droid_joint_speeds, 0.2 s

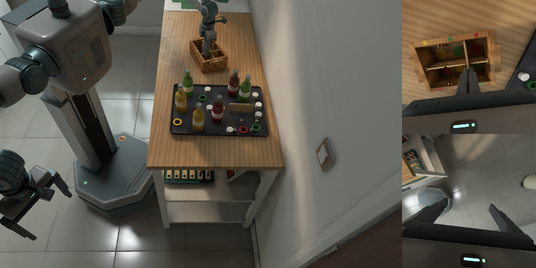R joints 5 102 6 113 105 -95 24, 415 -550 1151, 0 0 -100, 0 -100 0, 128. L joints 84 95 -97 117 -96 78 71, 380 577 939, 0 0 -100, 75 -66 -1, 3. Torso joints 762. Base. Camera 903 -629 1941, -24 54 -80, 89 45 4

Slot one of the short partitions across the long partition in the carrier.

[-0.01, 0.01, 0.01, 0.00, 0.00, 0.01, 0.00, 0.00, -0.01, -0.01, 0.00, -0.01, 0.00, -0.02, 0.00, 1.00, 0.000, 0.000, 0.000, 0.00]
